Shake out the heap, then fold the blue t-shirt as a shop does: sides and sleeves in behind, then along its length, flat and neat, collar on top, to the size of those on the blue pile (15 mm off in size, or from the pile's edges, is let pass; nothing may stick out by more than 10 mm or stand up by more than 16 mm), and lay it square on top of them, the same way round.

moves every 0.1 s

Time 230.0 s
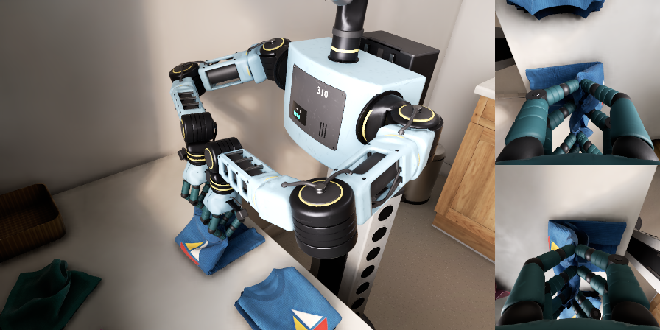C534 R478658434502600497575501566000t519490629i519505628m481507628r481492629e463605510 L492661412498600503416500445000t519511629i519495627m481492629r481508629e534591348

R510507510500498500500 L508506508499502500500
R513510513500497500500 L511509511500503500500
R516513515500497500500 L514511514500504500500
R519515517500497500500 L515512514500504501500e495503506
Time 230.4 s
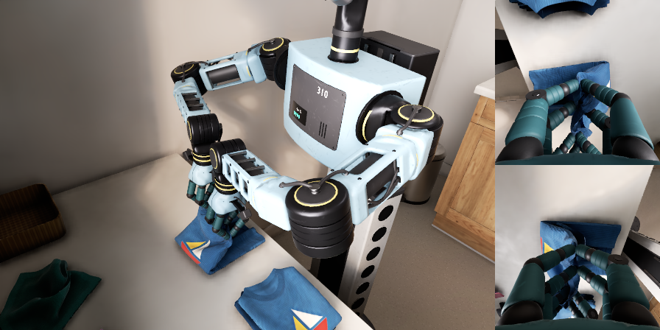C534 R482661437502600497573501568000t519490629i519505628m481507628r481492629e463606513 L495664415498600502415500448000t519511629i519495627m481492629r481508629e533593349

R520516517500497499500 L516514515500504500500
R519517518500496500500 L516515515500504500500
R519518517501496500500 L516516515500504500500
R518518517501496500500 L515515514500505500500
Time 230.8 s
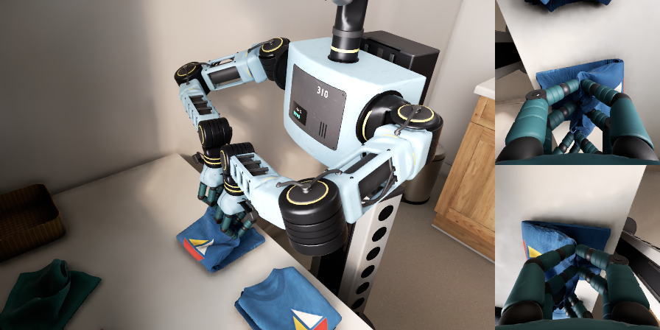C534 R488667443502600497570501571000t519490629i519505628m481507628r481492629e465608518 L500669420498600502412499452000t519511629i519495627m481492629r481508629e531594352

R518518516500497500500 L514515513500505500500
R515518515500497500500 L512515512500505500500
R514517512500497500500 L511514511
R511514510500497500500 L509513509500503501500
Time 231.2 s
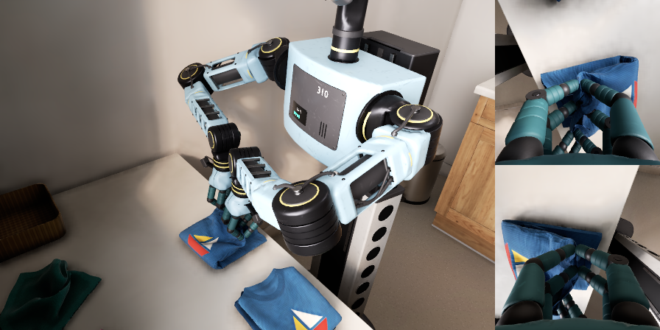C534 R493673448502600497567500574000t519490629i519505628m481507628r481492629e467610522 L504674425498600502410499457000t519511629i519495627m481492629r481508629e529598354

R509511507 L508510506
R506507505 L506507504500502500500
R504505502 L504504502
L502502501500501500500
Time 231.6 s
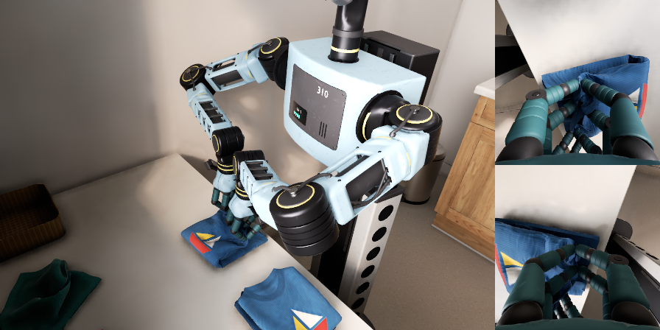C534 R495676450502600497566500575000t519490629i519505628m481507628r481492629e468612523 L506677427498600502409499458000t519511629i519495627m481492629r481508629e529599356

hold
R501499500
hold
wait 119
R502502500 L502501500500499500500
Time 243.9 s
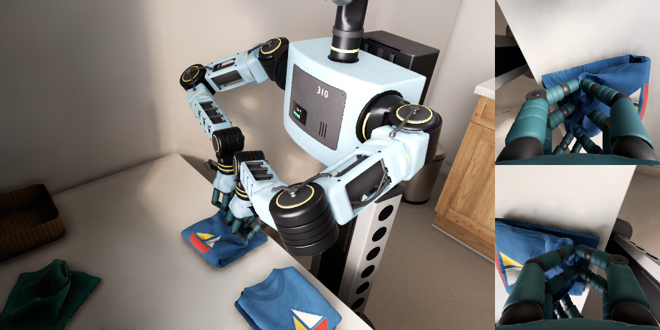C534 R495677450502600497566500575000t519490629i519505628m481507628r481492629e468612523 L506677427498600502409499459000t519511629i519495627m481492629r481508629e529600356

R502504501500501500500 L504503500501497500500
R503506501500502500500 L505506500501496500500
R503507502500503500500e500500500 L505507501501495500500
R503508502 L505508501500494500500
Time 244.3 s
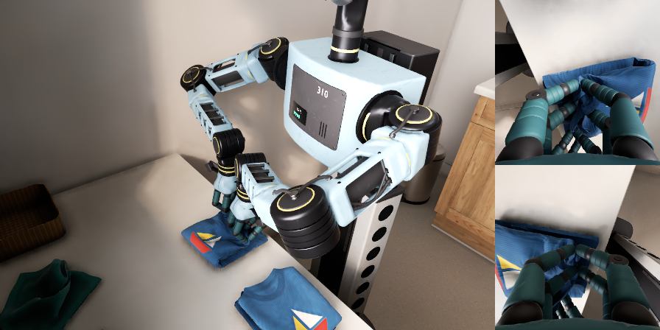C534 R495678451503600497567500574000t519490629i519505628m481507628r481492629e469612523 L507678427498600503410499456000t519511629i519495627m481492629r481508629e529601356

R503508502500503500500 L506508501500494500500
R502507502 L505507501500495500500
R502506502500502501500i500476484m500474484 L505506501501495500500i500523485
R502504501500501501500t500512495i500483490m500481490r500520489 Lt500487494i500516491m500520489r500480489
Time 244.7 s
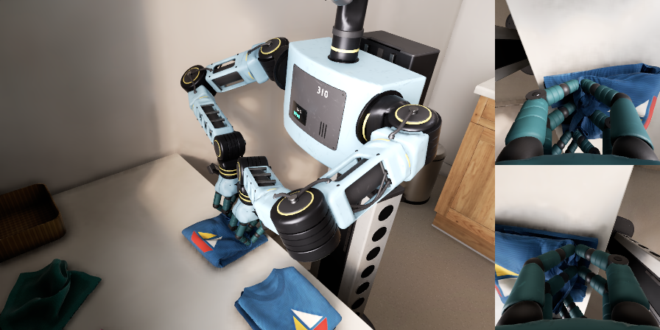C534 R496681451502600497570500572000t519490629i519505628m481507628r481492629e469613523 L508681427498600503414499450000t519511629i519495627m481492629r481508629e530603356

R502502501t500501500i500499499m500497499r500504498 L503502500t500498499i500501500m500504498r500496498
R504500502t500494502i500511503m500509502r500492502 L504500502t500506502i500489504m500492502r500508502
R506499504t500490502i500516503m500514502r500488502 L506499504t500510502i500484504m500487503r500513503
R507499505t500490502i500515503m500514503r500487502 L507499504t500510502i500484503m500486503r500514503
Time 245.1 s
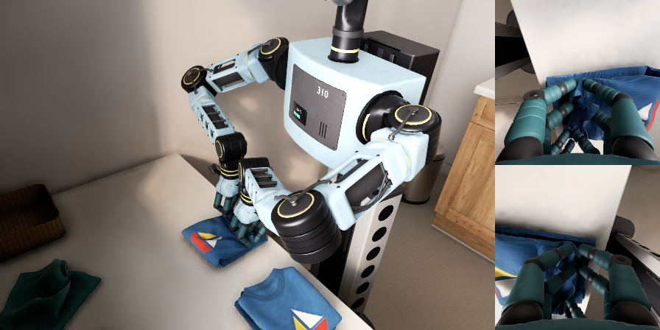C534 R497682452502600497570501571011t519485630i519512630m481513630r481486630e469613524 L509682428498600503415500448012t519516631i519487630m481486630r481513630e530604356

R506499504 L506499504i500491501m500492501r500513502
R505499503t500496500i500505500 L505499503t500503500i500495500m500496500r500511500
R504498502t500495500i500505500m500505500r500495500 L504499502t500504500i500495500m500496500r500511500
R504499502 L504499502
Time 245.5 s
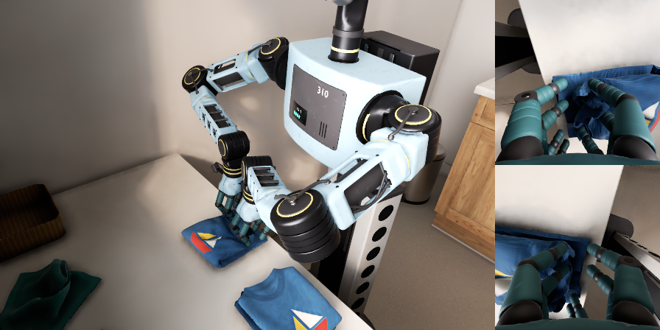C534 R498681453502600497570501571029t519477631i519522631m481522632r481478631e470613525 L511681429498600503414500448029t519523631i519477631m481477631r481527631e530604356

R504499502t500495500i500505500m500505499r500495500 L504499502t500505500i500495500m500495500r500508500
R504500502i500504500 L504499502
R504499502t500495500i500505500m500505500r500495500 L504500502t500505500i500495500m500495500r500506499
R504499502 L504500502r500504499
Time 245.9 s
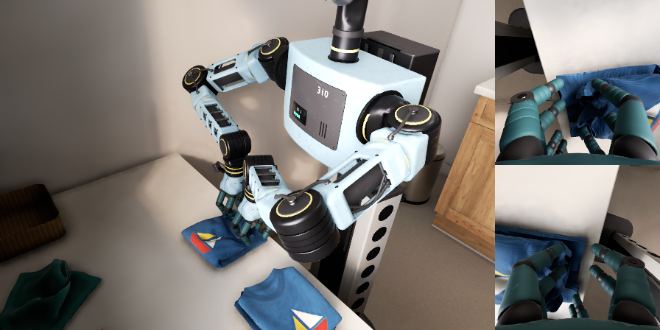C534 R499681454502600497570501571039t519472631i519527631m481527631r481473631e470613525 L512681430498600503414500448039t519528631i519472631m481473631r481534631e529604357

R504499502 L504500502r500502500
Li500499500r500499500
Lr500496501
R501500500 Lr500495501
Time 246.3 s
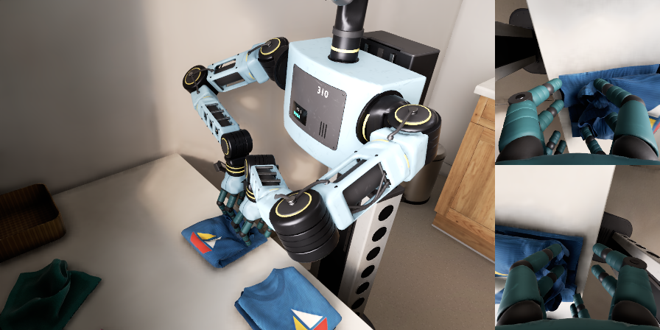C534 R500681455502600497570501571043t519470631i519529631m481530631r481470631e470613525 L513681430498600503414500448044t519530631i519470631m481471631r481534631e529604357

Lr500496500
hold
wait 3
R502500501500501500500 L503499501
R504500502 L504499502500499500500
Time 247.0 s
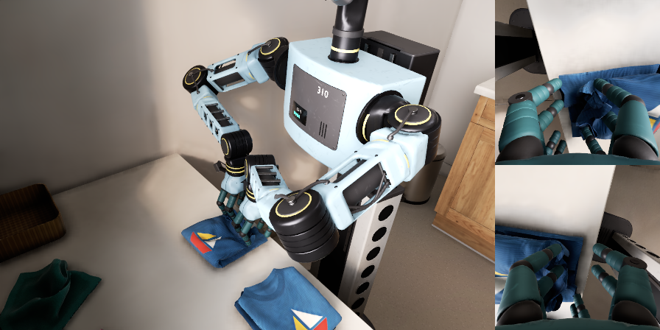C534 R500681455502600497570501571043t519470631i519529631m481530631r481470631e470613525 L513681430498600503414500448044t519530631i519470631m481471631r481530631e529604357

R506500503500502500500 L506499504
R507499504500502500500 L507500505500499500500
R508499505500502500500 L509500505500498500500
R508499505500503500500 L509500506
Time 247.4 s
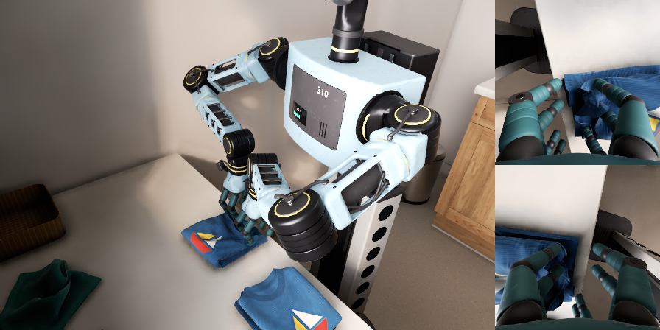C534 R502681456502600497572501570043t519470631i519529631m481530631r481470631e471614526 L515681432498600503415500447044t519530631i519470631m481471631r481530631e529605358

R508499505 L510499506500498500500
R508499505500503500500 L509499506500498500500
R508500506500503499500 L509499506500498500500
R508500506 L509499506500498500500
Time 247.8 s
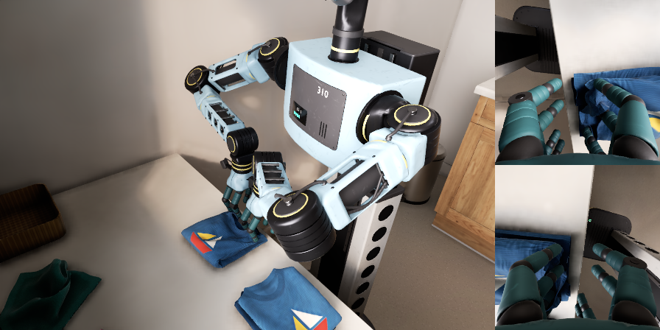C534 R504681458502600497574501567043t519470631i519529631m481530631r481470631e472614528 L517681434498600503417500445044t519530631i519470631m481471631r481530631e529606359

R508500505501503500500 L509499506500498500500
R508499504 L509499505
R507499503500502500500 L508500504500498500500
R506499503 L507500503
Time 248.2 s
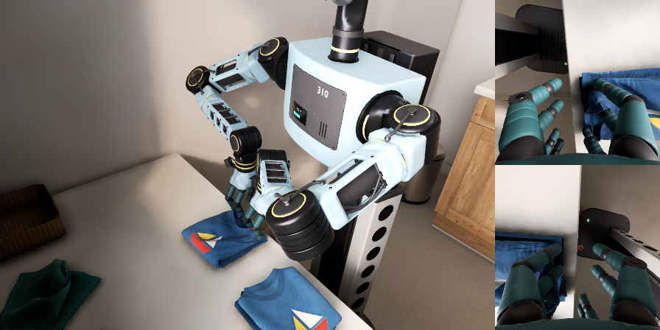C534 R507681459502600497576500565043t519470631i519529631m481530631r481470631e472615528 L520681436498600503418500443044t519530631i519470631m481471631r481530631e528607360

R504500502500501500500
L503499502
L501499501
hold
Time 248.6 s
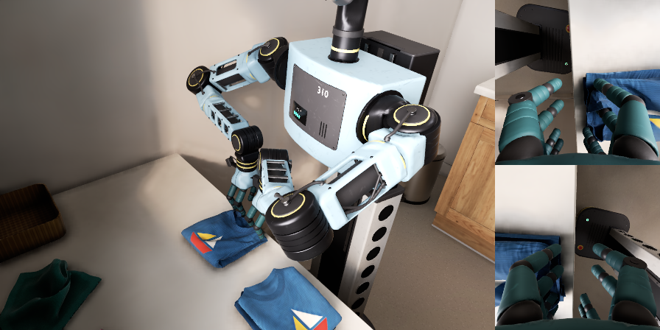C534 R507681460502600497576500564043t519470631i519529631m481530631r481470631e473615529 L521681436498600503418500442044t519530631i519470631m481471631r481530631e528608361

hold
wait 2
B499500500
B497500500
B495499500
